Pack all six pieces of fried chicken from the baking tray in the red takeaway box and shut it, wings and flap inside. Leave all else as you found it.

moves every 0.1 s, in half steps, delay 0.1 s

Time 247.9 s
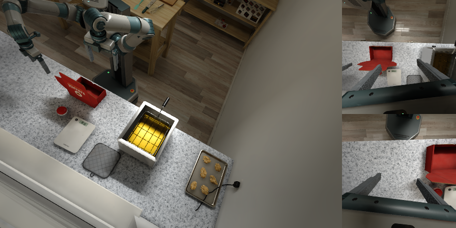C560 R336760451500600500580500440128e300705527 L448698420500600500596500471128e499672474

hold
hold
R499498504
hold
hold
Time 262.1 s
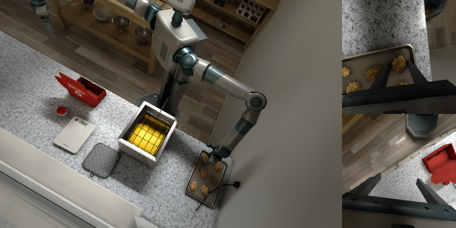C560 R352723497499600500536501407128e409663560 L630802317500600500551500586061e653672370

L501498502e503506503
L501498502500500500497
hold
L501498502500500500497
hold
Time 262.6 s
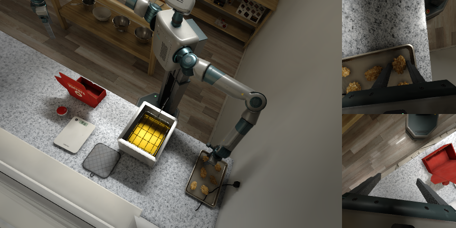C560 R353723496499600500536501407128e409664560 L630802317500600500551500586052e654673371

L500498502500500500497
hold
L501496502500500500497
hold
hold
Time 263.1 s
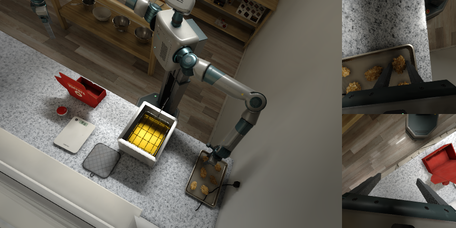C560 R352723496499600500536501407128e409664560 L630802317500600500552500586047e654673370

L501498502498500500497
hold
L499498504
hold
hold
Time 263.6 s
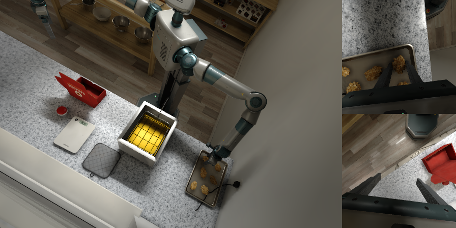C560 R352723496499600500536501407128e409664560 L630802317500600500552500586046e654672371

hold
hold
L500466502
L491432502
L463402507500504500500
L429390511500508500500e504452524
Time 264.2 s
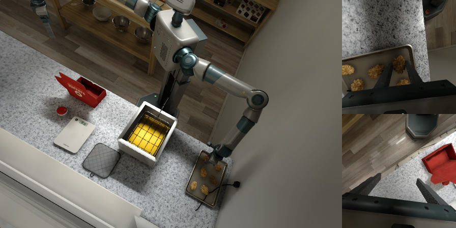C560 R353723496499600500536501407128e409664560 L628793317500600500552500586046e655667374

L401388514500512500500e500458516
L386390516498514500500
L380394519498516500500
L375398522498516501500
L372402525500516502500
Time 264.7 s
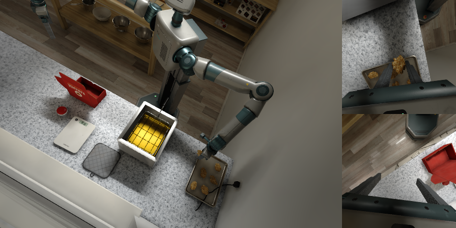C560 R352723496499600500536501407128e409663560 L604770320501600498561501580046e653659375

L369406528500516502500
L368408530500516500500e471508460
L368412532498518500500
L365416536498518501500
L364420540500518502500
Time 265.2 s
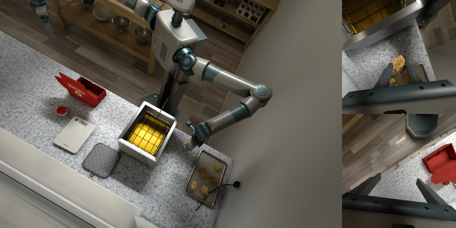C560 R352723497499600500536501407128e409664560 L575750326501600496570502571046e647659367

L362426545500518502500
L361434551500520502500
L364444554498520501500
L372452558498520501500
L379462560500518502500
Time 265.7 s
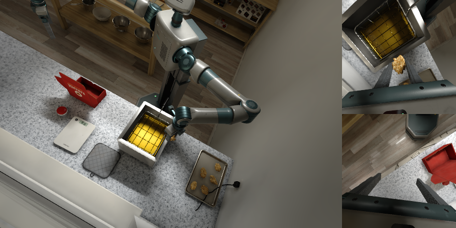C560 R352723497499600500536501407128e409664561 L545736337500600494580503560046e629674348

L387474562500518502500e342652406
L391482563500518500500e322648420
L396490566498518500500e326610439
L400496569498518500500e338562456
L400502576498518501500e353524471
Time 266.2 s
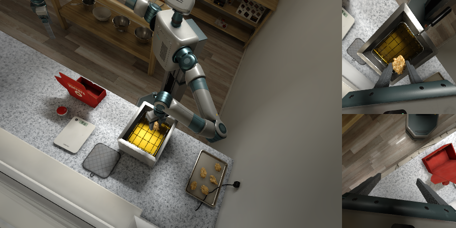C560 R352723496499600500536501407128e409663561 L521732350499600494587504549046e595700331

L393510588498520501500e349504478
L384520598498522501500e343490485
L381530604498524501500e340474494
L381536604500526502500e351458503
L384542605500526502500e357450511
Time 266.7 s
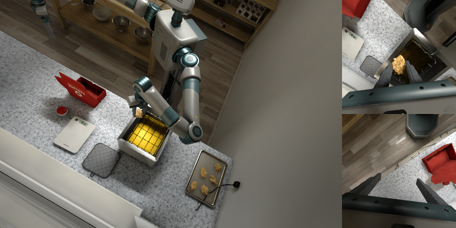C560 R352723497499600500536501407128e409663561 L495737370498600492594504533046e562697328

L387548603500526502500e354462523
L387552603499526504500e348494536
L385556601499526504500e347520548
L384558600499526504500e354536555
L381560595499528504500e362538564
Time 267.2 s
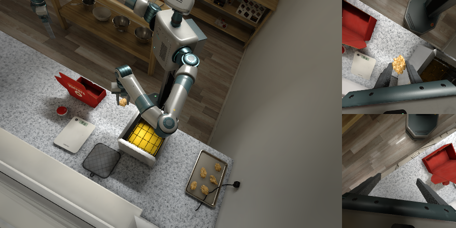C560 R352723497499600500536500407128e409663561 L470749392496599490599505514046e528694336

L377558592499528504500
L376558590499528504500
L372556587499530504500
L370554582499530506500
L367552577499532506500
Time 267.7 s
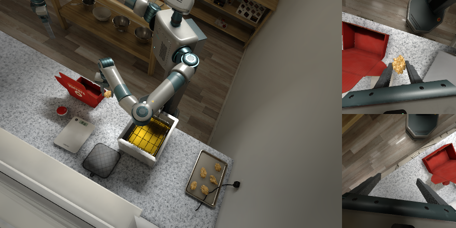C560 R352723497499600500536500407128e409663561 L442761411493599489599506492046e501701354

L363552574500532506500
L362550570500532506500
L361550568499532506500
L359548565499532506500
L363548560499532506500
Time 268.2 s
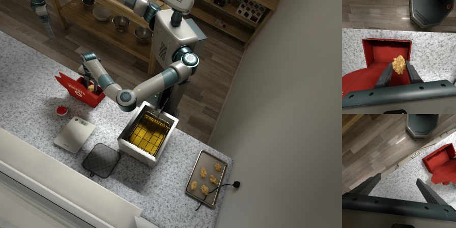C560 R352723497499600500536500407128e409663561 L411772427488599490594508468046e482705376

L376544551500530506500
L401538539500524506500
L441526522501514504500
L473514508
L492506498501502502500
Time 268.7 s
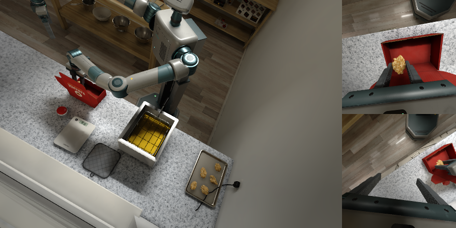C560 R352723497500600500536500407128e409663561 L391779436485599492588509454046e473707393

hold
hold
hold
hold
hold
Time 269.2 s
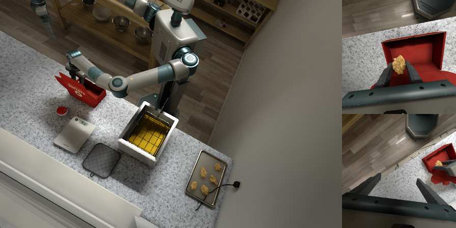C560 R352723497500600500536500407128e409663561 L391780435485599492588510454046e473708393

hold
L505498497
L507498496
hold
hold
hold
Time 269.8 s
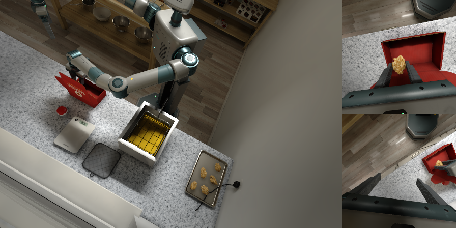C560 R352723497500600500536500407128e409663561 L391780435484598492588510454046e473708392

L502502499
L500522494
L497550487
L493574486
L490586489
L492580492
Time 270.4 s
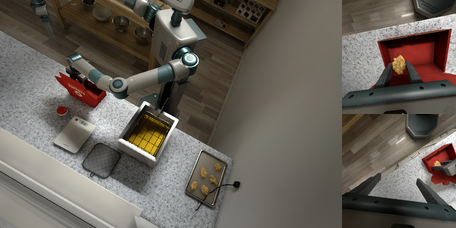C560 R352723497500600500536500407128e409663561 L390789433485599493588510454046e473714395

L493568494
L497544495
L499526498500500502507
hold
hold
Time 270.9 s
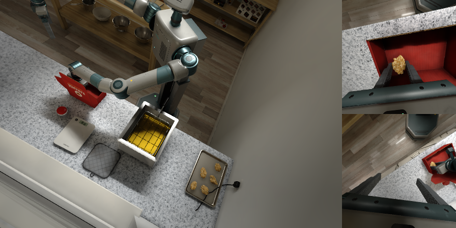C560 R352723497500600500536500407128e409663561 L388802432485599492588510454053e473719398

hold
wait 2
L510466502
L516430504
L519394505
L528380503500496500500
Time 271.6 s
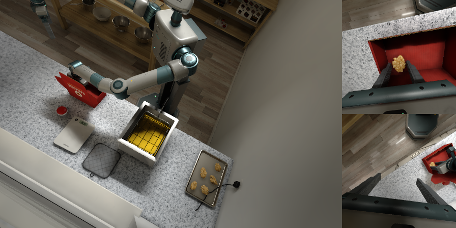C560 R352723497500600500536500407128e409663561 L389795433484598492588511453053e473714394

L555386487500486498500
L583402466500474498500e529462425
L609420445503464497500
L624428435503456497500
L634434429503454497500
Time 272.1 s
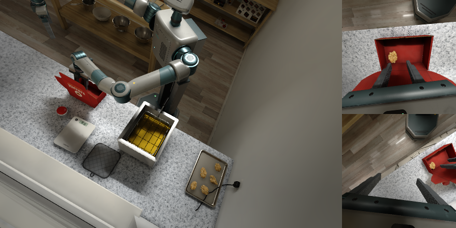C560 R352723497500600500536500407128e409663561 L404773427485598490594511468053e481705376

L636438427503452497500
L637440426503452495500
L635442425503452495500
L635446423501452494500e586470415
L636448421501450496500e594450415
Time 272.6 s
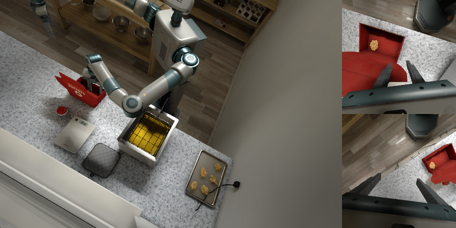C560 R352723497500600500536500407128e409663561 L433760411490599488599510503053e499700355

L636448421503450497500e598448422
L636448419503450497500
Re498502491 L635450417503452495500e619448429
L633452414503452497500e631444432
L630452411503450497500e640452439
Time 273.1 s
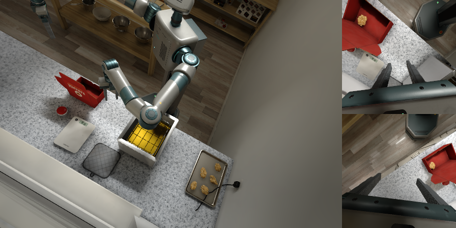C560 R352723497500600500536500407128e409663561 L461749394496599487592509539053e524688338

L628454411505450497500e645470448
L627458407505450497500
L626460404502452499500
L624466402502450499500
L623472399502450499500
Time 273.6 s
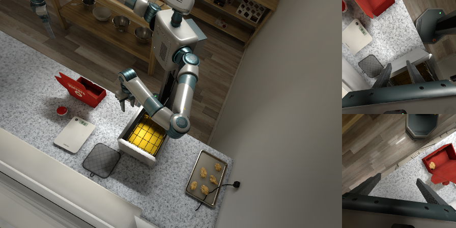C560 R352723497500600500536500407128e409663561 L489739373500599489571507570053e559683329

L621478397502450499500
L620484394502450499500
L618492394502450499500
L616498393502448500500
L616508393502448500500
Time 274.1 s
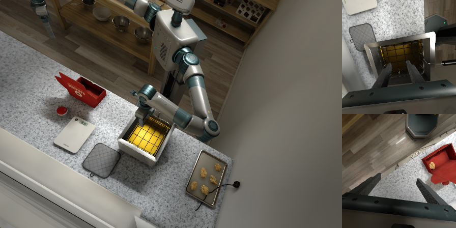C560 R352723497500600500536500407128e409663561 L515736350504600493540505592053e595686331

L616518395500448500500
L613528397500448500500
L613536397500448502503
L611542398500448502500
Re498504493 L610548400500448502500e579512545
